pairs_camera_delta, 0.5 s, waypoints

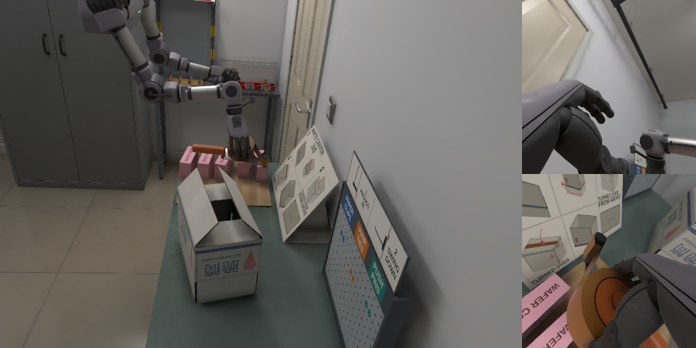R -78 -113 1629, -6 66 75, 29 73 -61, 96, tips 17 -9 123, 27 119 118, 5 110 125, -16 104 121, -38 96 106. L -164 -427 1877, 5 53 -84, -57 71 41, 60, tips 14 -9 124, 24 -84 125, 5 -85 125, -14 -85 122, -36 -85 110. Base. Camera 1803, 8 -84 -53

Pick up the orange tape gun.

R: position x=+23 y=-97 z=+92 rotation rx=+32.0 ry=+7.5 rz=+11.9 grip=-4 thumb thumb_x=-4 thumb_y=+33 thumb_z=+0 index index_x=-4 index_y=-45 index_z=+11 middle middle_x=+0 middle_y=-29 middle_z=+0 ring ring_x=+1 ring_y=-7 ring_z=+2 little little_x=+0 little_y=+0 little_z=+0 | L: position x=+0 y=+0 z=+0 grip=+1 thumb thumb_x=+0 thumb_y=+0 thumb_z=+0 index index_x=+0 index_y=+0 index_z=+0 middle middle_x=+0 middle_y=+0 middle_z=+0 ring ring_x=+0 ring_y=+1 ring_z=+0 little little_x=+0 little_y=+0 little_z=+0 | base forward=+0 left=+0 turn_left=+0.0
